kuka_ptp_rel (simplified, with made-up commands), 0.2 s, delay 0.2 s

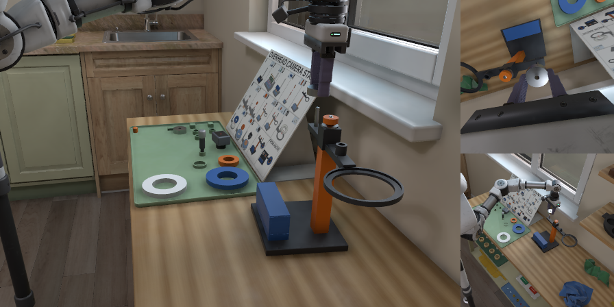R joints -39 104 88 73 77 96 -39, 844 20 290, -1 0 -100, -7 100 0, 40. Torso joints 682. Base. Camera 630 -788 492, 5 92 -39, 100 -5 1

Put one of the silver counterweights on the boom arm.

PTP_REL {A1 0.06, A2 -0.06, A3 0.05, A4 -0.11, A5 0.03, A6 -0.03, A7 0.06}
GRIP(30.7)
